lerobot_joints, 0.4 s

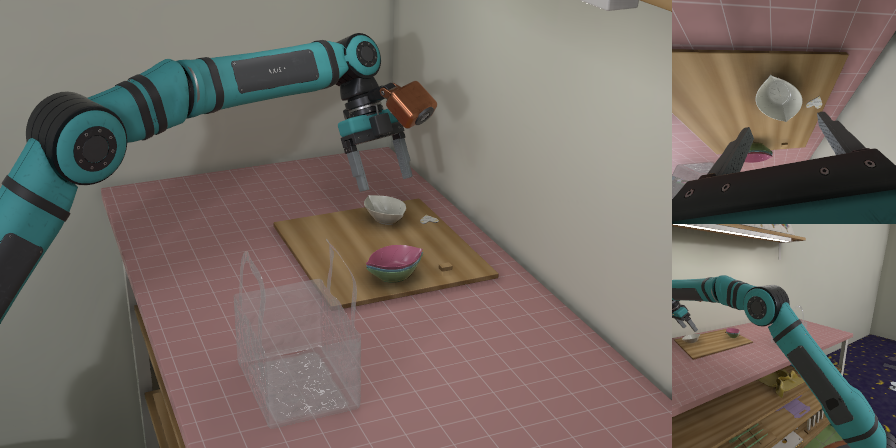R joints -7 37 56 -28 89 97, 1006 9 93, 1 -47 -88, 100 2 0, 90. Camera 53 -1253 790, 50 74 -45, 83 -56 0
{"j1.pos": -6.9, "j2.pos": 37.3, "j3.pos": 56.3, "j4.pos": -27.9, "j5.pos": 89.4, "j6.pos": 97.0, "grip.pos": 82}

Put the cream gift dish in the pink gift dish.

{"j1.pos": -6.8, "j2.pos": 37.3, "j3.pos": 59.9, "j4.pos": -28.0, "j5.pos": 86.2, "j6.pos": 98.6, "grip.pos": 79}
